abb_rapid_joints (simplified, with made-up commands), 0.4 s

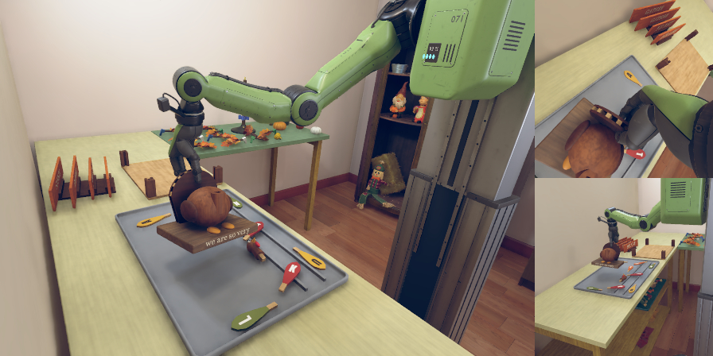R joints 46 8 60 -105 62, 615 -223 204, -23 48 -85, 32 -79 -53, 15, tips 15 31 123, 23 61 125, 7 61 124, -10 43 56. Torso joints 829. Base. Camera 796 454 495, -46 -81 -37, -88 47 6
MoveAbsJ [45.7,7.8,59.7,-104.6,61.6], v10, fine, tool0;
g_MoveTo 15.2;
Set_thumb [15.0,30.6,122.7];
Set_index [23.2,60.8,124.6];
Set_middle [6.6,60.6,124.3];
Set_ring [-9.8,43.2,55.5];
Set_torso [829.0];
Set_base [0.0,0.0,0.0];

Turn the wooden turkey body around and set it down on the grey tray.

MoveAbsJ [48.5,7.6,56.1,-100.0,38.9], v50, fine, tool0;
g_MoveTo 0.4;
Set_thumb [15.5,49.2,115.7];
Set_index [21.2,47.3,119.2];
Set_middle [5.6,47.0,117.4];
